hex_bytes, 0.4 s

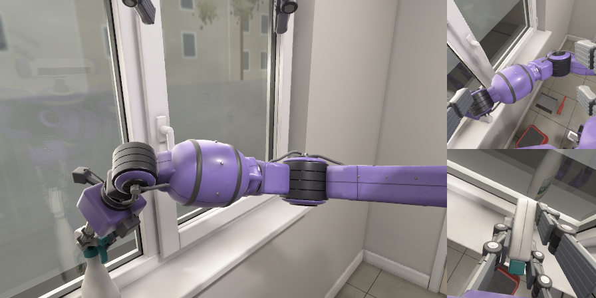R -289 344 508, -56 75 33, 51 0 86, 23. L -11 -56 327, 14 55 83, 99 -5 -14, 128. Camera 1527, -1 29 96, 100 2 0

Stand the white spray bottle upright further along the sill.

8007F7801800800800896800800800800800800000
